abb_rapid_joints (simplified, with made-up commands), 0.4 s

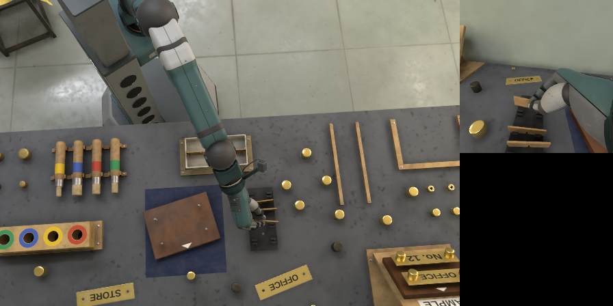R joints 100 41 72 16 49, -42 -759 84, 38 -45 -81, -74 -67 2, 0, tips 15 40 125, 16 53 126, 7 45 65. Torso joints 477. Base. Camera -192 -805 1207, 17 21 -96, 81 -59 1
MoveAbsJ [100.3,40.7,72.1,16.2,49.3], v10, fine, tool0;
g_MoveTo 0.0;
Set_thumb [15.2,39.5,124.5];
Set_index [16.4,52.9,125.8];
Set_middle [6.7,44.8,64.6];
Set_torso [477.2];
Set_base [0.0,0.0,0.0];

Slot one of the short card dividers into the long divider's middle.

MoveAbsJ [100.4,40.7,72.1,16.2,49.3], v50, fine, tool0;
Set_thumb [16.2,46.7,122.4];
Set_index [17.8,45.7,123.0];
Set_middle [6.7,44.8,64.5];
Set_base [72.9,-4.2,-6.8];
